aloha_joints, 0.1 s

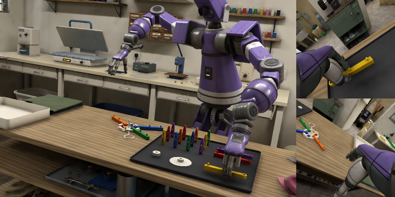R joints 21 116 -35 121 97 -17 4, 371 -389 222, 0 0 -100, 95 30 0, 96, tips 15 -12 123, 21 106 124, 4 106 125, -13 107 122. L joints 70 60 -81 53 65 -29 36, 534 545 32, 0 0 -100, -89 -45 0, 8, tips 15 -33 124, 24 -56 126, 7 -56 125, -10 -40 61. Torso joints 507. Base. Camera 1414 1124 489, -63 -75 -22, -77 63 9
[1.224, 1.042, -1.411, 0.927, 1.137, -0.508, 0.634, 0.09, 0.015, -0.033, 0.124, 0.024, -0.056, 0.126, 0.007, -0.056, 0.125, -0.010, -0.040, 0.061, 0.373, 2.018, -0.613, 2.118, 1.701, -0.300, 0.063, 1.00, 0.015, -0.012, 0.123, 0.021, 0.106, 0.124, 0.004, 0.106, 0.125, -0.013, 0.107, 0.122, 0.507, 0.000, 0.000, 0.000]

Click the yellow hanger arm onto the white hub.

[1.270, 1.059, -1.473, 0.951, 1.154, -0.511, 0.653, 0.00, 0.018, -0.059, 0.113, 0.021, -0.042, 0.120, 0.005, -0.043, 0.119, -0.010, -0.041, 0.059, 0.368, 2.016, -0.611, 2.116, 1.698, -0.300, 0.066, 1.00, 0.015, -0.012, 0.123, 0.021, 0.106, 0.124, 0.004, 0.106, 0.125, -0.013, 0.107, 0.122, 0.507, 0.000, 0.000, 0.000]
